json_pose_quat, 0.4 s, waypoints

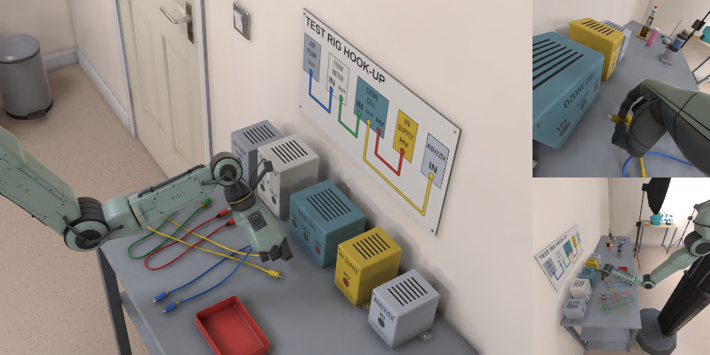R 651 -262 44, 27 7 -96, -13 -99 -10, 0, tips 23 41 129, 27 68 132, 8 54 75, -14 53 67. Base. Camera -99 -1202 1366, 45 59 -67, 80 -60 1
{"arm": {"position": [0.651, -0.262, 0.044], "rotation": [0.043, -0.987, 0.069, -0.136], "gripper": 0.000, "thumb": [0.023, 0.041, 0.129], "index": [0.027, 0.068, 0.132], "middle": [0.008, 0.054, 0.075], "ring": [-0.014, 0.053, 0.067]}, "base": [0.000, 0.000, 0.000]}

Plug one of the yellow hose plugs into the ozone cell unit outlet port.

{"arm": {"position": [0.657, -0.262, 0.044], "rotation": [0.041, -0.988, 0.074, -0.130], "thumb": [0.024, 0.052, 0.124], "index": [0.027, 0.056, 0.125]}}
